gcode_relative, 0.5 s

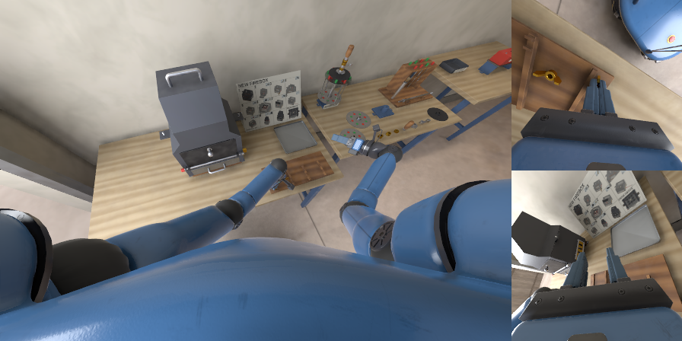R 597 -423 262, 70 63 -34, 33 -71 -63, 36. L 460 -128 34, 0 -1 -100, -58 82 -1, 4. Base. Camera 95 -4 905, 48 -3 -88, -6 -100 0

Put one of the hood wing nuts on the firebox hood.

T2 G91 G1 X0.5 Y3.2 Z31.9 A0.2 B0.0 C0.2 S0.0
